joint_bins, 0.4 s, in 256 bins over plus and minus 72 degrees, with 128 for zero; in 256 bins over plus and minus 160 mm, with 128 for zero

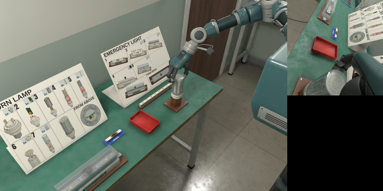R joints 92 51 -115 99 117 -37 -48, 511 -112 167, 0 0 -100, 22 97 0, 65, tips 15 7 124, 24 86 125, 6 87 125, -10 41 66, -22 39 60. Torso joints 790. Base. Camera -22 679 874, 53 -54 -66, -72 -70 0

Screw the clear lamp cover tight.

116 110 147 97 144 70 52 171 128 128 128 128 128 128 128 128 128 128 128 128 128 128 128 128 128 128 128
